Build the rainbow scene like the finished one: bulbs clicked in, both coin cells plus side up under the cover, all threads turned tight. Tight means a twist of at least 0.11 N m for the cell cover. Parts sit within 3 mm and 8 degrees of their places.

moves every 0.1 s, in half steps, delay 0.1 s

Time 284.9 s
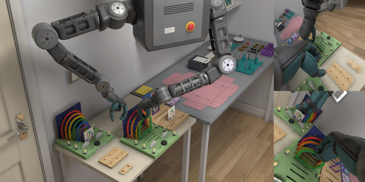C530 R500771650501598520417490555000t515540624i524554625m507552625r490543556e602700659 L466755624485597480420476445040t515481624i524426625m506426625r490460566e397634604

R510502506
R510502506
R509502505
R502502501
R493502496
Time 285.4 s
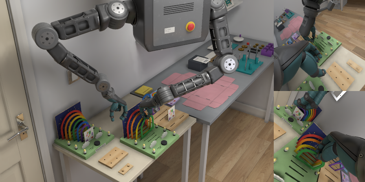C530 R503772652501598520417490555000t515540624i524554625m507552625r490543556e605699660 L466755624485597480420476445040t515481624i524426625m506426625r490460566e397634604

R490500494e486504501
R491500492
R491500492
R492500491
R492500491
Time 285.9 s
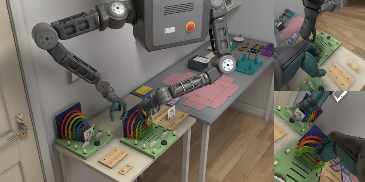C530 R501772650501598520417490555000t515540624i524554625m507552625r490543556e602700660 L466755624485597480420476445040t515481624i524426625m506426625r490460566e397634604

R494502492
R494502495499500502500
R498504499496500502500
R503506505493500505500
R505506510493500505500
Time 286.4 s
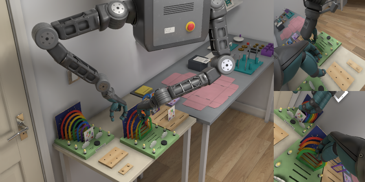C530 R500773649500598518418490556000t515540624i524554625m507552625r490543556e601700659 L466755624485597480420476445040t515481624i524426625m506426625r490460566e397634604

R506506511493500505500
R505506510493500505500
R506508511493500505500
R506508511493500505500i498491496m498488493
R509510511493500502500
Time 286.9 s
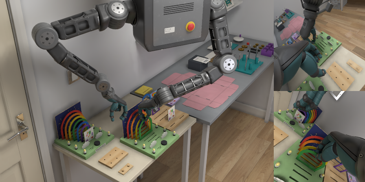C530 R500774651496599512418489556000t515540624i524554625m508552625r490543556e604700662 L466755624485597480420476445040t515481624i524426625m506426625r490460566e397634604

R511512512493500502500
R498498496503500500500
hold
R494492489503500497500
Rt501521491i498492497
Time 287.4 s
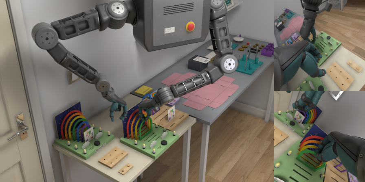C530 R501774651495599512418489556000t516540625i524553625m509552625r490543556e605700663 L466755624485597480420476445040t515481624i524426625m506426625r490460566e397634604

R498500499500500500500
R498500499
hold
R500496500
R501488498501500498500
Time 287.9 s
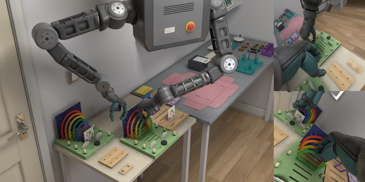C530 R501774651496599512418490556000t516540624i524554625m509552625r490543556e605700663 L466755624485597480420476445040t515481624i524426625m506426625r490460566e397634604

R500480497
R498478496503502497500
R494482492507502495500
R486490485515502492500
R486496485515500492500
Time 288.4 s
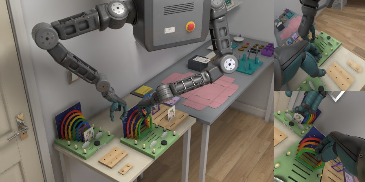C530 R500770650499599516418490556000t516540624i524554625m509552625r490543556e605699661 L466755624485597480420476445040t515481624i524426625m506426625r490460566e397634604

hold
hold
hold
R498500499
R500500500498498499500t501521491i498493497m496487493
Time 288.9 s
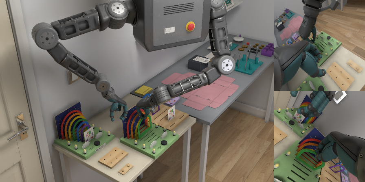C530 R499770648502598521418489556000t516540624i524554625m509552625r490543556e601699658 L466755624485597480420476445040t515481624i524426625m506426625r490460566e397634604

R500500503494496498500
R500502506494496498500
R502506507
R503508505
R505508507
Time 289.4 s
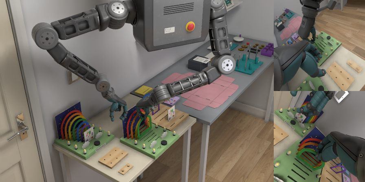C530 R499770649502598518416492554000t517540625i524554625m509551624r490543556e601699659 L466755624485597480420476445040t515481624i524426625m506426625r490460566e397634604

R508506507
R509504505
R512502505
R512502505
R512502505
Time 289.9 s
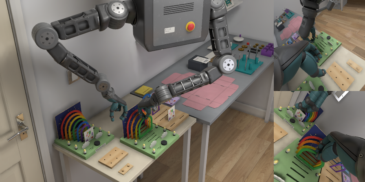C530 R501771651502598518416492554000t517540625i524554625m509551625r490543556e603699660 L466755624485597480420476445040t515481624i524426625m506426625r490460566e397634604

R510502504
hold
R497502500
R491502498
R490502494
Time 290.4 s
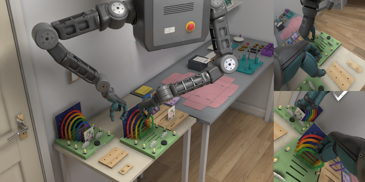C530 R502772651502598518417492554000t517540625i524554625m508551624r490543556e605699660 L466755624485597480420476445040t515481624i524426625m506426625r490460566e397634604

R492504491
R494504489
R500500500
R503504503
hold
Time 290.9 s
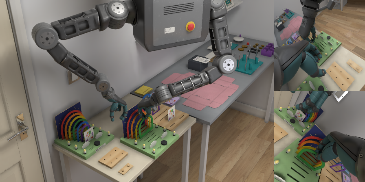C530 R501771650502598518417492554000t516540625i524554625m508551624r490543556e603699659 L466755624485597480420476445040t515481624i524426625m506426625r490460566e397634604

hold
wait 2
R500498497
R497492495
R491490492500498500500
R487492491
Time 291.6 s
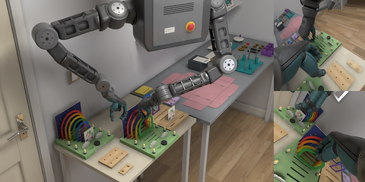C530 R501771650502598518417492554000t517540625i524554625m508551624r490543556e603699659 L466755624485597480420476445040t515481624i524426625m506426625r490460566e397634604

R491498492
R495500496
hold
hold
R499500502498498499500
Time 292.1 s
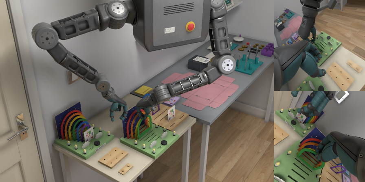C530 R499770649502598518416492554000t517540625i524554625m508551624r490543556e602699658 L466755624485597480420476445040t515481624i524426625m506426625r490460566e397634604

R497498503495494496500
R495498506494488492500i498494498
R498502506
R500506506
R506508505
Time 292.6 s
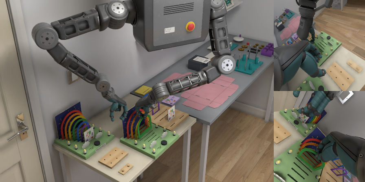C530 R498770650505599515413497549000t517540624i524555625m508551624r490543556e602700660 L466755624485597480420476445040t515481624i524426625m506426625r490460566e397634604

R506506508i499492497
R508504507
R509504505
R512504505
R512502505
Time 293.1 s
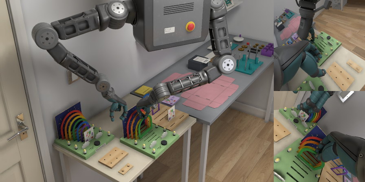C530 R500771651505599515413497549000t517540624i525554625m508551624r490543556e603700661 L466755624485597480420476445040t515481624i524426625m506426625r490460566e397634604

R510502506
R509502505
R503502503
R494502498
R490502494
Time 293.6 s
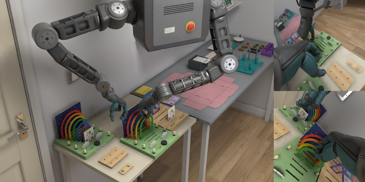C530 R502772652505599515413497549000t517540624i525554625m508551624r490543556e605700662 L466755624485597480420476445040t515481624i524426625m506426625r490460566e397634604

R491502492
R492504491
R494504489
R500500500
R506504502
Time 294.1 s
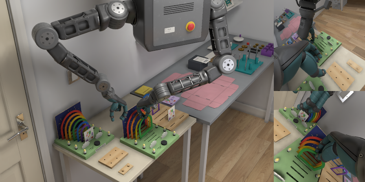C530 R500771651505599516413497549000t517540625i525554625m508551624r490543556e603700660 L466755624485597480420476445040t515481624i524426625m506426625r490460566e397634604

hold
hold
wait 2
R500500497
R497494495
R489492491498498499500
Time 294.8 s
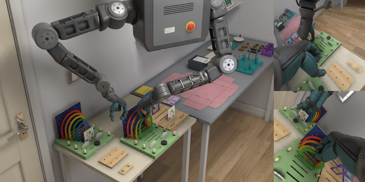C530 R501771651505599515413497549000t517540625i525554625m508551624r490543556e604700660 L466755624485597480420476445040t515481624i524426625m506426625r490460566e397634604

R485492490
R490496494
hold
hold
R498500499
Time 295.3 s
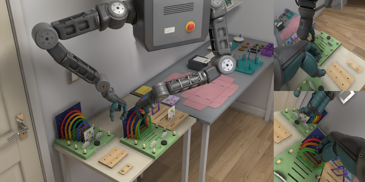C530 R499770649506599515412498548000t517540625i525554625m508551624r490543556e602700659 L466755624485597480420476445040t515481624i524426625m506426625r490460566e397634604

hold
R503500497500498500500
R505500497497496500500
R506504500
R505508504
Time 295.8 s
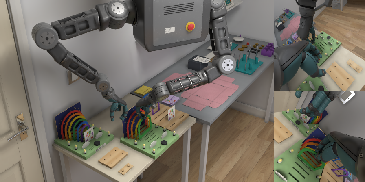C530 R499770649505599514412498547000t517540625i525554625m508551624r490543556e602700659 L466755624485597480420476445040t515481624i524426625m506426625r490460566e397634604

R505510507
R508508507
R508504507
R509502505
R510500506m497489494
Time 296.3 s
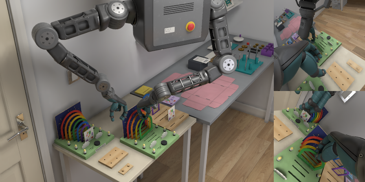C530 R501772650505599514412498547000t517540625i525554625m508551624r490543556e604700661 L466755624485597480420476445040t515481624i524426625m506426625r490460566e397634604

R512502505
R512502505
R510502504
R502500501
R493500496
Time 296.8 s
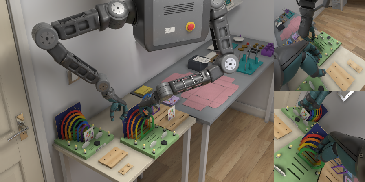C530 R503772652505599514412498547000t517540625i525554625m509551624r490543556e606699662 L466755624485597480420476445040t515481624i524426625m506426625r490460566e397634604

R490502494
R491502492
R491500492
R492500491
R492502491
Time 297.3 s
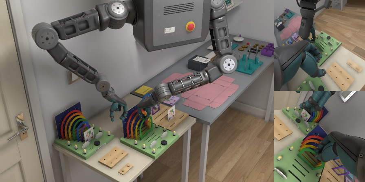C530 R501772650505599514412498547000t517540625i525554625m508551624r490543556e604700661 L466755624485597480420476445040t515481624i524426625m506426625r490460566e397634604

R494502492
R494502495499500502500
R498504499495500503500
R503506505493500505500
R506506511493500505500
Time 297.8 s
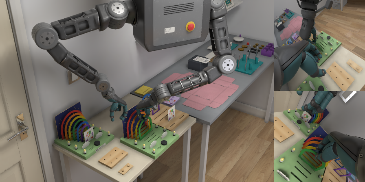C530 R500773648504599512412498547000t517540625i525554625m508551624r490543556e603700660 L466755624485597480420476445040t515481624i524426625m506426625r490460566e397634604

R506506511493500505500
R505506510492500503500
R505506510492500503500
R505506510493500505500
R506506511495500503500
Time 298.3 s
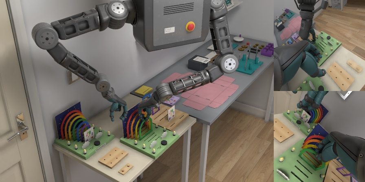C530 R501775651500600505412498547000t517540625i525554625m508551624r490543556e606700663 L466755624485597480420476445040t515481624i524426625m506426625r490460566e397634604

R508508509495500503500
R506508508495500503500
R505508507
R503508505
R500508503
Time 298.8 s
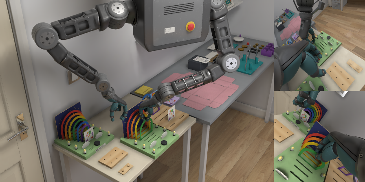C530 R502776653498600502412497547000t517540625i525554625m508551624r490543556e609700666 L466755624485597480420476445040t515481624i524426625m506426625r490460566e397634604

hold
hold
R502500501t500518493i498494498m497491495
R503496500t500507498i499498499m499497498
R500490500t500499500i500501500m500501500
R500484500t500497500i500503500m501503500
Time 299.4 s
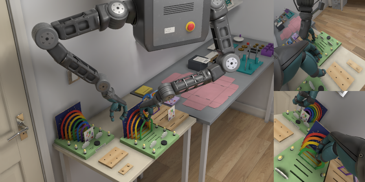C530 R503776653498600502412497547000t517539625i524555625m508551625r490543556e609700666 L466755624485597480420476445040t515481624i524426625m506426625r490460566e397634604

R498476499t500495500i501505500m501504500e506500505
R500468500t499487500i500514500m502516500r500498504
R498448511t499489499i500510500m499514500r500497506
R502432525500502500500t499493499i499506500r500497507
R504436556500504503500t499498500m497502501r500499505
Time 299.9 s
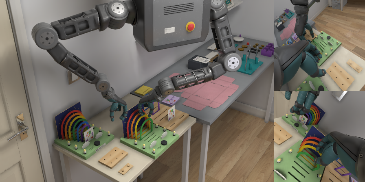C530 R502767654498600501412497547025t516527624i525567625m509566625r490541561e611699667 L466755624485597480420476445040t515481624i524426625m506426625r490460566e397634605

R503454585502506504500r500500504
R503476606505508504500e519502551
R503492612505508504500
R504500617505508504500
R505502616503508505500
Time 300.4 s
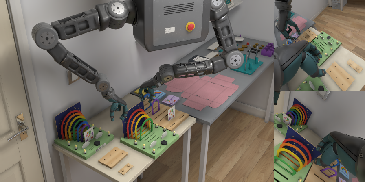C530 R503759678495600504415494552026t515526625i524567625m507567626r490540566e616699676 L466755624485597480420476445040t515481624i524426625m506426625r490460566e397634604

R504500615503508505500
R504500615503508505500e508496558
R504502615503508505500e507496559
R505510613503508505500e504496554
R504538596503508503500e494500537
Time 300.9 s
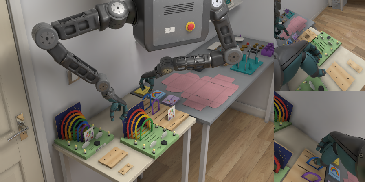C530 R504759708490599507419488558026t515526625i524567625m507567626r490540566e619698690 L466755624485597480420476445040t515481624i524426625m506426625r490460566e397634604

R504566575503506503500
R502576547503504503500
R502568528
R501540511
hold
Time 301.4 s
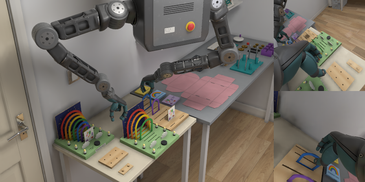C530 R505774723489599509422486561026t515526625i524567625m507567626r490540566e616699695 L466755624485597480420476445040t515481624i524426625m506426625r490460566e397634604

R501502498
R498500499
R497502500t500506500i500495500m500494500
R495510503499502502500
R492522506499504502500t500506500i500495500m500494500
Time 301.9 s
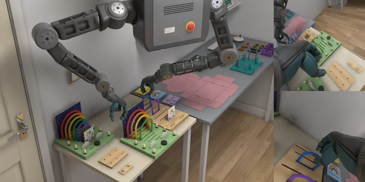C530 R505775723489599509422485561021t515529625i524565625m507564626r490540566e615700694 L466755624485597480420476445040t515481624i524426625m506426625r490460566e397634604

R493522505t500506500i500495500m500494500
R497516500t500505500i500495500m500494500
R500508500t500506500i500495500m500494500
Rt500506500i500495500m500494500
Rt500506500i500495500m500495500
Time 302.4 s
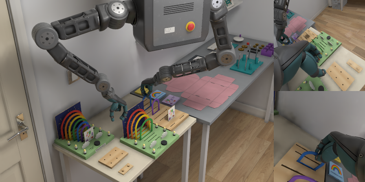C530 R504780723488599509423485562004t515537625i524557625m507555626r490540566e612701693 L466755624485597480420476445040t515481624i524426625m506426625r490460566e397634604

Rt500501499i500494500m500499499
Rt500507498i499498499m499496498
Rt501515495i498496498m499492496r500500498
Rt502523491i497493496m499489494r500500497
R500498500t503523490i498491496m499488494
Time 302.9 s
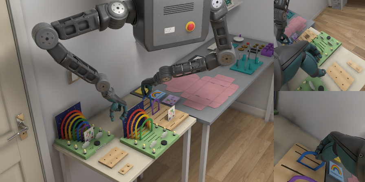C530 R504779724488599509423485562000t515540625i524554625m506553626r490540565e612701693 L466755624485597480420476445040t515481624i524426625m506426625r490460566e397634604

R500482500i498490496r500500497
R500462500t502522491m498487493r500500497
R500446500e517492514
R500438500r500500497e520490517
R500426500e520490517
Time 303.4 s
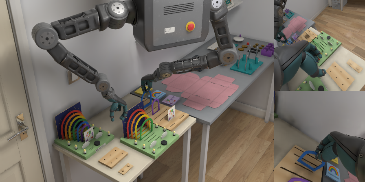C530 R504771724488599509423485562000t515541625i524554625m505552626r490540560e615700695 L466755624485597480420476445040t515481624i524426625m506426625r490460566e397634604

R500414500e519490514
R501408498m501489494r500501498e517490514
R507414492e518488510
R527442465e532484491
R550472437r500501499e550478470
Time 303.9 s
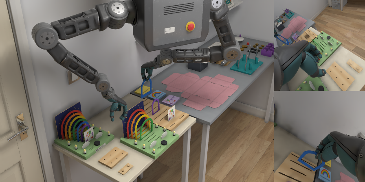C530 R505750722488599509423485562000t515541625i523554625m507552626r490541557e620697698 L466755624485597480420476445040t515481624i524426625m506426625r490460566e397634604

R564492418e561470455
R568498413e563464452
R569500412e562458453
R569502412e558456458
R569500414e555452461
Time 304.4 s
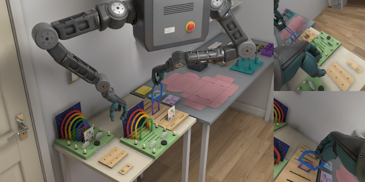C530 R521748701488599509423485562000t515541625i524554625m507552626r490542556e635689688 L466755624485597480420476445040t515481624i524426625m506426625r490460566e397634604

R569502412e550452464
R563502412e541454465
R549508413501500498500e526466464
R508526417503500497500
R463542423505500497500
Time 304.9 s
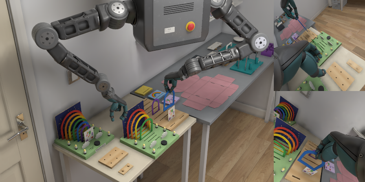C530 R537749679489599510423485562000t515541625i524554625m507552626r490542556e646677679 L466755624485597480420476445040t515481624i524426625m506426625r490460566e397634604

R433550428508500497500
R430550428508500497500
R429552430508500497500
R427552431507500495500
R427550431507500495500e409536455
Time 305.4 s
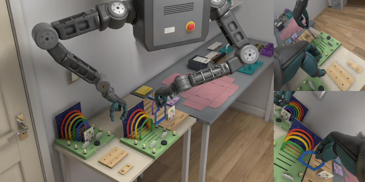C530 R520762661492598517422483561000t515541625i524554625m507552626r490542556e630688661 L466755624485597480420476445040t515481624i524426625m506426625r490460566e397634604

R430548434505500497500
R441542443507500498500
R454534455
R476520476
R492508493
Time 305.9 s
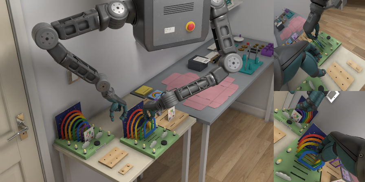C530 R505773646494597522422482560000t515541625i524554625m507552626r490542556e608695651 L466755624485597480420476445040t515481624i524426625m506426625r490460566e397634604

hold
hold
R500500500500498500500
R500500500498492496500
R500498500497486495500
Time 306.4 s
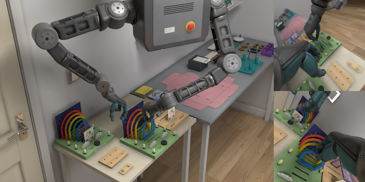C530 R505773646494597522421482559000t515541625i524554625m507552626r490542556e607695651 L466755624485597480420476445040t515481624i524426625m506426625r490460566e397634604

R500500500497488497500t500522491r499501499
R500504500
R500506500
R499506502
hold
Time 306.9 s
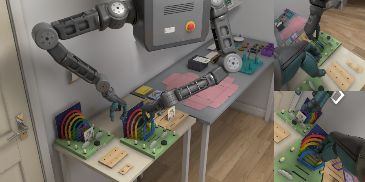C530 R505774646495598520417485554000t515540625i523554625m507552626r489543555e608695652 L466755624485597480420476445040t515481624i524426625m506426625r490460566e397634604

R499504502
R497504500
R497504500
R498504499497500500500
R501506498
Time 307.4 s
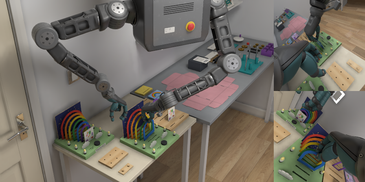C530 R504775646495598519417485554000t515540625i523554625m507552626r489543555e607695653 L466755624485597480420476445040t515481624i524426625m506426625r490460566e397634604

R500506500496500502500
R502506501493500505500
R503506505492500506500
R506508508492498506500
R505508510492498503500
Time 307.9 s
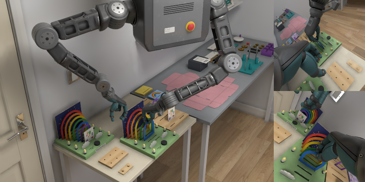C530 R505776646492599514418485555000t515540625i523554625m507552626r489543555e608696654 L466755624485597480420476445040t515481624i524426625m506426625r490460566e397634604

R506508511492500503500
R505506510493500505500
R508506509493500505500
R506508508
R503510505497500500500
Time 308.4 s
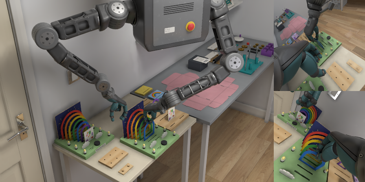C530 R506778649488599508418486556000t515540625i523554625m507552626r489543555e611696657 L466755624485597480420476445040t515481624i524426625m506426625r490460566e397634604

R500510503
hold
hold
R503500500t501518493i498492497m499492496
R503496500t500507498i499497499m499497499
R503490500t500499500i500501500m500501500
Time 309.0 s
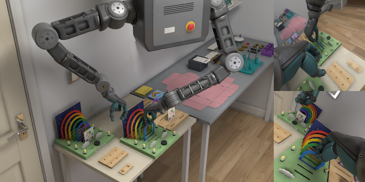C530 R506780649488599507418486556000t515540625i523554625m507552626r489543555e612696658 L466755624485597480420476445040t515481624i524426625m506426625r490460566e397634604

R500484500t500497500i500503500m500503500
R500476500t500496500i500505500m500505500
R499468502t500486499i500515500m500515499r500498504
R502456510t500488499i500511500m500512499r500499505
R505448525500502500500r500500506
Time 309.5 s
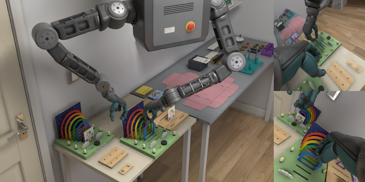C530 R507775649488599507418486556011t515534625i523561626m507560626r489543556e614695657 L466755624485597480420476445040t515481624i524426625m506426625r490460566e397634604

R511460555t500498500i500501500r501499506
R515478580500502500500
R518494598r501498504e528504551
R518498601502504501500e525504556
R518500601r500500501
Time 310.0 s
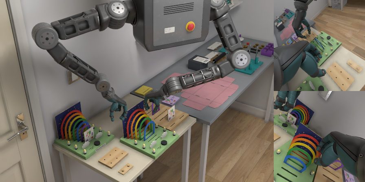C530 R510767664488599507419486557027t515526624i523568625m507568625r490540565e621694663 L466755624485597480420476445040t515481624i524426625m506426625r490460566e397634604

R520500599501504498500
R518500601
R518500601500502500500
R520500602502504501500
R520504599e515494558
